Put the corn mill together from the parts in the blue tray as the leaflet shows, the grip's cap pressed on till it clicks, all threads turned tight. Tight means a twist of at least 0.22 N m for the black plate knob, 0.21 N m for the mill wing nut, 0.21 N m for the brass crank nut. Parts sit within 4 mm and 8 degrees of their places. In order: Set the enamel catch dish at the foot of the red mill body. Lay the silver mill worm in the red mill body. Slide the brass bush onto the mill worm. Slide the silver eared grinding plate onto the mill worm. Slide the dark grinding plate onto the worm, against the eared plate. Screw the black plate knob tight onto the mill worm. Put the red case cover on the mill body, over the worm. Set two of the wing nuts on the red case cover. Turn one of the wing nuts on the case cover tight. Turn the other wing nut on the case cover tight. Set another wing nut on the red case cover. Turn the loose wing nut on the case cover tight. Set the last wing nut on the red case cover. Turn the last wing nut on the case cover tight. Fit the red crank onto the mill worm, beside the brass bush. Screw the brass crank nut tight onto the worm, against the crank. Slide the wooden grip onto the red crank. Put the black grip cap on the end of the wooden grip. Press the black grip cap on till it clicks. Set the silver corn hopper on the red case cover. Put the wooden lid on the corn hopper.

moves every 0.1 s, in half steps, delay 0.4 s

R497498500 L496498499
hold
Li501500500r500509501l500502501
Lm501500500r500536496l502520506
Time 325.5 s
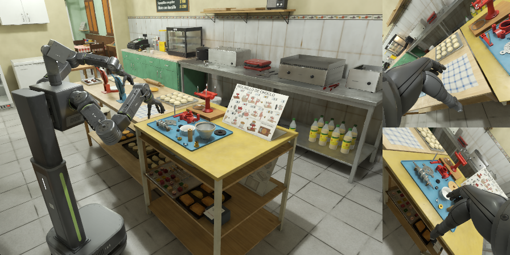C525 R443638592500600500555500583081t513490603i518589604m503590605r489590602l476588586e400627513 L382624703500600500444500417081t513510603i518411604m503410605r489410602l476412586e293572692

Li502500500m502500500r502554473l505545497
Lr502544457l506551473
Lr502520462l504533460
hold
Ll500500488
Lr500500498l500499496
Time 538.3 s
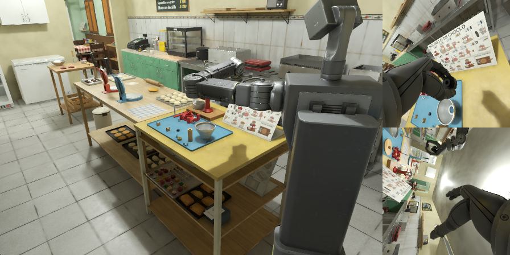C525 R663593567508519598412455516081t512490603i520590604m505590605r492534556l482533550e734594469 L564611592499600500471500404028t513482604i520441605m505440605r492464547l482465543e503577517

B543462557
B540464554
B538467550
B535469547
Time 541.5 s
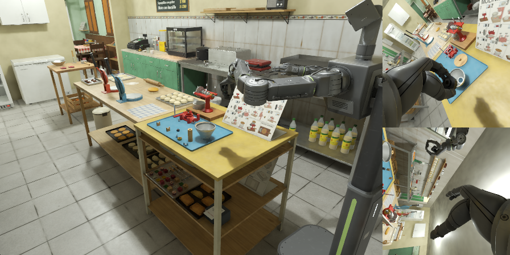C525 R633593644431520570431455444081t512490603i520590604m505590605r492534556l482533550e755594637 L550611584500600500554500416028t513482604i520441606m505441605r492464547l482465543e570577489

B509438566
B509435568
B509434570
B510433572
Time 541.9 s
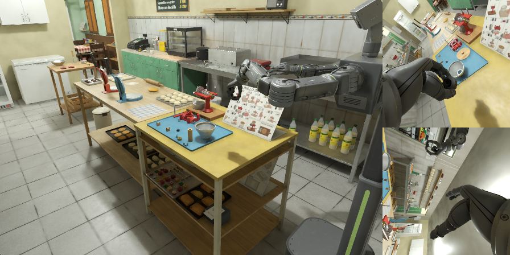C525 R630593647421519558440455433081t512490603i520590604m505590605r492534556l482533550e752594656 L557611575500600500566500425028t513482604i520441606m505441605r492464547l482465543e589577484

B510431574
B510430575
B511429576
B511429576
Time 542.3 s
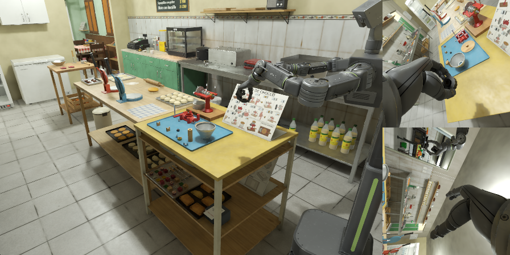C525 R625593651411519540455455423081t512490603i520590604m505590605r492534556l482533550e742594685 L569611565500600500580500440028t513482604i520441606m505441605r492464547l482465543e619577483

B511428576
B510428577
B510428577
B511429576
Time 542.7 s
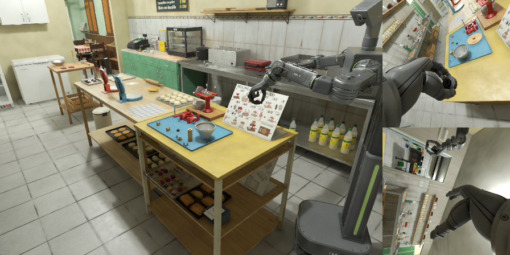C525 R619593653404519519474455414081t512490603i520590604m505590605r492534556l482533550e725594713 L584611557500600500592500460028t513482604i520441606m505441605r492464547l482465543e651577489

Lt501488498i500506499m500505499 B511429575
Lt501491498i500505499m500504499 B510430574
B510432573
B510433572
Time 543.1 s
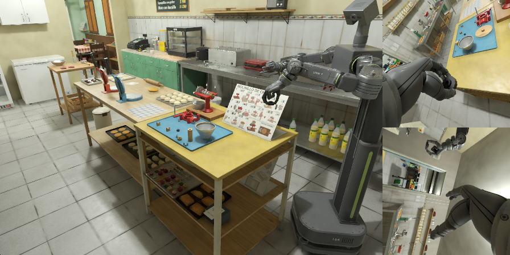C525 R612593655402519496495455411081t512490603i520590604m505590605r492534556l482533550e701594737 L600611553500600500599500483028t513482604i520441606m505441605r492464547l482465543e682577502

B509434571
B509436568
B509438566
B508441563
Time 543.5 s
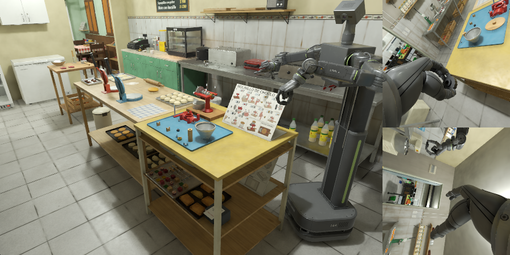C525 R604593654406519471518455412081t512490603i520590604m505590605r492534556l482533550e666594758 L619611553500600499600500508029t513482604i520441606m505440605r492464547l482465543e713577526

B507443561
B507446558
B507448555
B506451551
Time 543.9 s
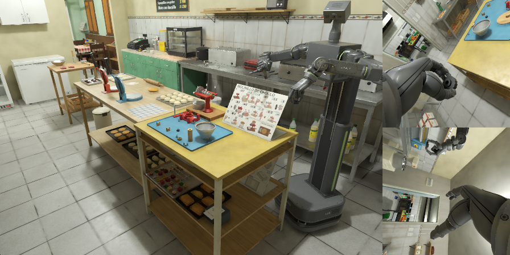C525 R598593652414519453535455418081t512490603i520590604m505590605r492534556l482533550e638594767 L633611556500600499596500529029t513482604i520441606m505440605r492464547l482465543e731577549

B505455548
B505459545
B505462541
B504465536
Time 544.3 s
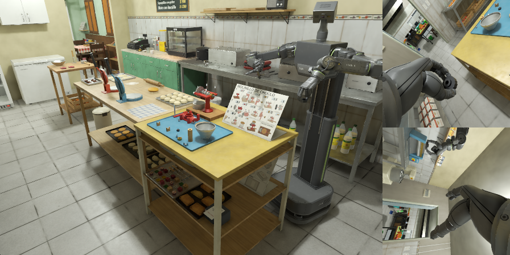C525 R594593650422519440547455424081t512490603i520590604m505590605r492534556l482533550e619594769 L644611560500600500590500543029t513482604i520441606m505440605r492464547l482465543e740577566

B503469532
B503473529
B502477525
B501482520
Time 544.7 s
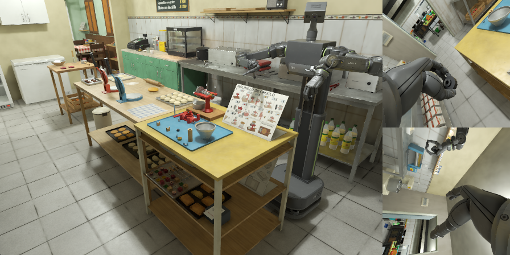C525 R591593648432519430558455432081t512490603i520590604m505590605r492534556l482533550e599594769 L652611565500600499583500555029t513482604i520441606m505440605r492464547l482465543e747577584

B501486515
B501490510
B501494506
B500497503
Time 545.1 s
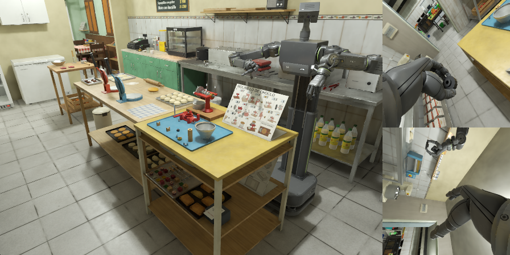C525 R589594646438519424563455437081t512490603i520590604m505590605r492534556l482533550e586594767 L657611569500600500578500563029t513482604i520441606m505440605r492464547l482465543e750577596

B499496501
B499491502
B498485504
B496478505
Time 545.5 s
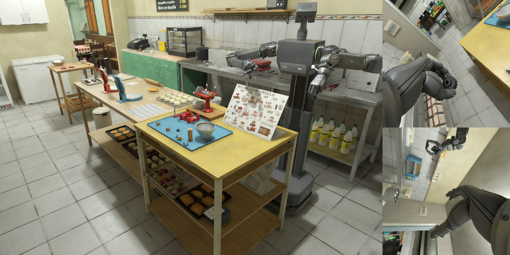C525 R588594645441519422566455439081t512490603i520590604m505590605r492534556l482533550e582594766 L659611571500600500576500565029t513482604i520441606m505440605r492464547l482465543e751577601

B495472506
B495467507
B494462508
B494457510
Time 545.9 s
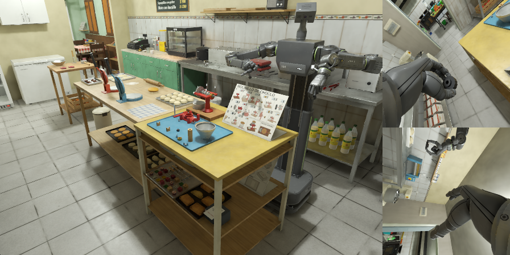C525 R588593646441520421566456440081t512490603i520590604m505590605r492534556l482533550e579594769 L659611573500600500575500566029t513482604i520441606m505440605r492464547l482465543e750577605

B493453511
B492449512
B491445513
B491441514
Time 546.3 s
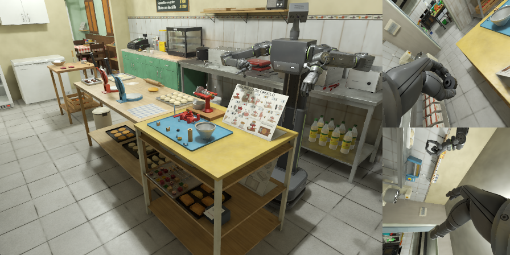C525 R581593657443519420567455441081t512490603i520590604m505590605r492534556l482533550e570594778 L654611585500600500574500567029t513482604i520441606m505440605r492464547l482465543e744577618

B491437514
B490435515
B490433515
B490432516
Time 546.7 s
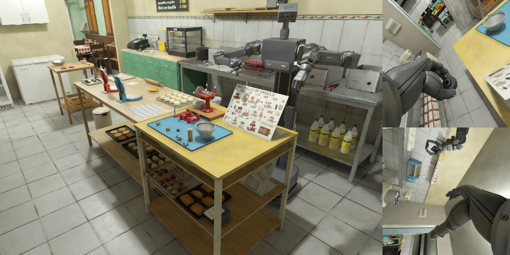C525 R569593672446519418570455444081t512490603i520590604m505590605r492534556l482533550e551594796 L645611604500600500571500570029t513482604i520441606m505440605r492464547l482465543e733577644

B490431516
B489430516
B489429516
B490430516
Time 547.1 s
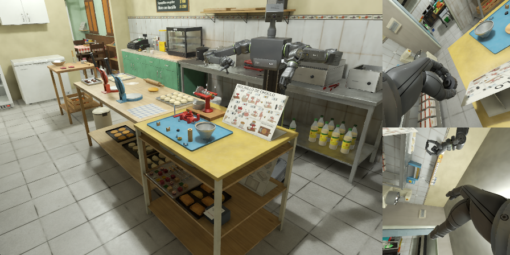C525 R557594688450519416572455447081t512490603i520590604m505590605r492534556l482533550e536594808 L636611622500600500568500573029t513482604i520441606m505440605r492464547l482465543e723577663

B490431516
Lt502490499i499506499 B490433516
B490435515
B490438514
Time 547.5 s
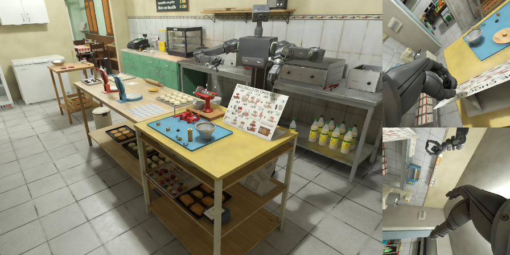C525 R541593706454519413574455450081t512490603i520590604m505590605r492534556l482533550e515594825 L623611645500600500564500576029t513482604i520441606m505440605r492464547l482465543e708577690

B491440514
B492443513
Lt500489498i499507498 B492447512
B492452511
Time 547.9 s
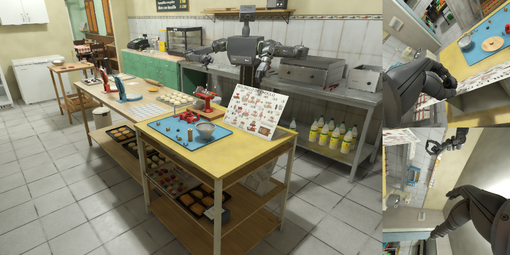C525 R525594723458519411577455454081t512490603i520590604m505590605r492534556l482533550e493594841 L609611666500600500561500579029t514482605i520441606m505440605r492464547l482465543e693577714

Lt500489497 B493457510
B494461509
Lt500488497 B495466508
Lm500505499 B495472507
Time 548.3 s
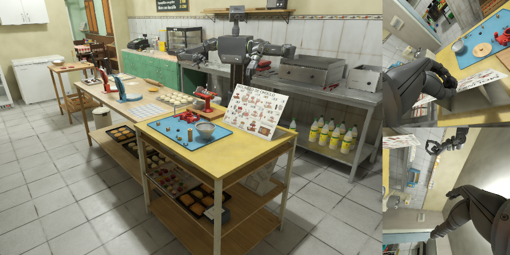C525 R510594737462519410578455457081t512490603i520590604m505590605r492534556l482533550e474594853 L597611683501600500558500582029t514482605i520441606m505440605r492464547l482465543e679577735

B496478505
B498483504
Lt501487497 B499489502
Li499507498
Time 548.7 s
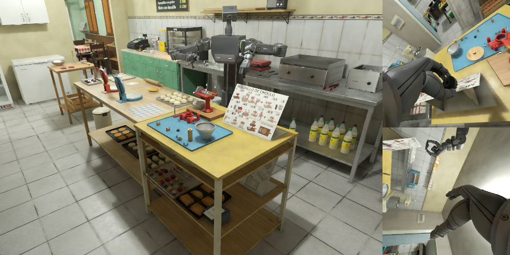C525 R499593747465519408580455460081t512490603i520590604m505590605r492534556l482533550e458594863 L588611696501600500555500584029t513482604i520441605m505440605r492464547l482465543e667577751

hold
Li499508498m500506498
Lt501486497
hold
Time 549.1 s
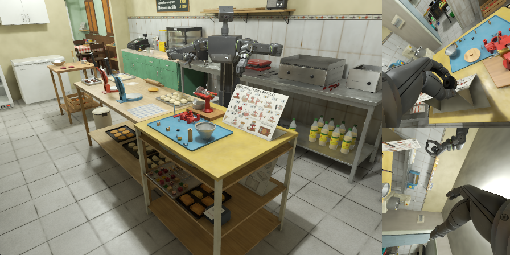C525 R495594751466519408580455460081t512490603i520590604m505590605r492534556l482533550e454594865 L584611700501600500554500584029t513482604i520441605m505440605r492464547l482465543e664577755

hold
hold
hold
hold
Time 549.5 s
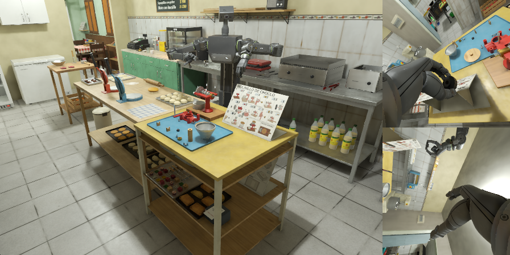C525 R496593750465520408580455460081t512490603i520590604m505590605r492534556l482533550e454594865 L585611699500600500554500584028t513482604i520441605m505441605r492464547l482465543e664577755

hold
hold
hold
hold
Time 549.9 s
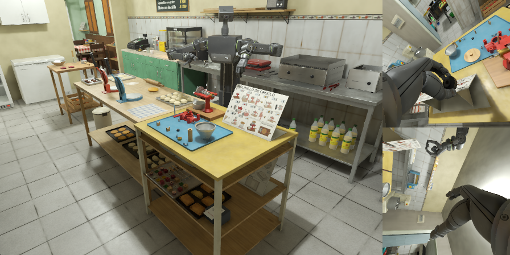C525 R495593750465519408580455460081t512490603i520590604m505590605r492534556l482533550e454594865 L585611700500600500554500584028t513482604i520441605m505441605r492464547l482465543e664577755

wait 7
R502500502500498496500t500509501i500492501m500496500 L498498506502498502500
R504500502502498492500t500515501i500487501m500490500 L494498508506496504500
R508504502505494484500t500516501i500485501m500488500 L486500512514492507500
R510506502507492476500t500508500i500488500m500488500 L481502517520486509500
R514508501511488468500t500506500i500494500m500489500 L473502523526482513500
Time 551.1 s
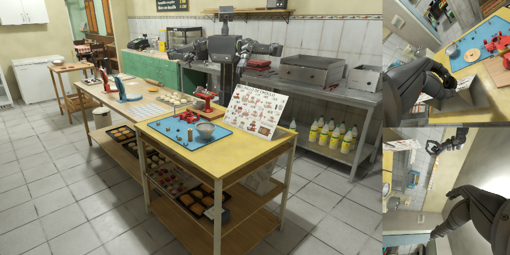C525 R496593750466519408580455460081t512490603i520590604m505590605r492534556l482533550e454594865 L585611700500600500554500584028t513482604i520441605m505441605r492464547l482465543e664577755

R516510501513488462500i500496500m500495500 L469502527531478517500
R518512499514486457500t500502500i500499500m500499500 L467502531535476519500
R518512499512486456500t500508500i500496500m500498500r500500499 L465502531537476519500
R518512499512484456500t500501500i500499500r500501500 L465504531537476519500
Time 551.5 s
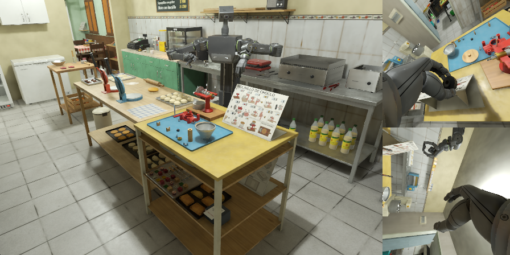C525 R497595750471526408577448462055t513506604i520572605m505576605r492534556l482533550e455595865 L583611702496600508550495587028t513482604i520441605m505441605r492464547l482465543e662577753

R518512499512486456500r500501500 L465504531537476519500
R516514499514486457500i500501500r500500501 L465504531537476519500
R518514499514486457500i500501500 L465504531537476519500
R518514499514484457500 L465504531537476519500
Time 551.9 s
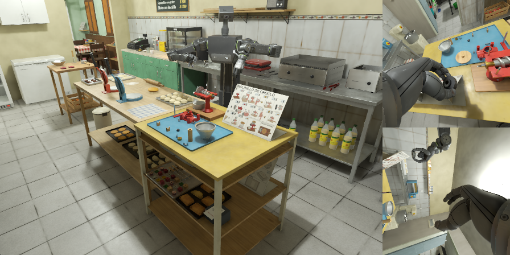C525 R500597750484537408567436462049t513509604i520569605m505572605r492534555l482533550e456597864 L577612706485596524540484590028t513482604i520441605m505441605r492464547l482465543e660578752

R518514499512484456500 L467506533535476521500
R518514497512486456500 L467506533535476521500
R518516497512486456500 L467506533537476519500
R518516497514486455500 L465506533537476519500
